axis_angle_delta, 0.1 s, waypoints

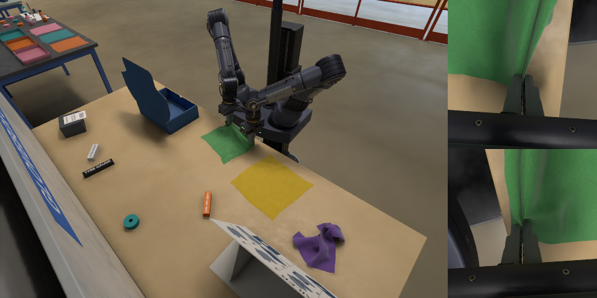R 301 -43 837, 5 -1 -100, 98 -18 5, 2. L 353 134 837, 5 -1 -100, -98 21 -6, 2. Base. Camera 1095 649 1675, -52 -49 -70, -64 77 -6

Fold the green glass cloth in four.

right position: 0.8 -0.3 1.4; rotation: -0.04 1.00 0.05 1.3; gripper: 0.0
left position: 1.0 -0.2 1.6; rotation: 0.16 0.98 -0.06 4.0; gripper: 0.3
base: 0.0 0.1 0.0
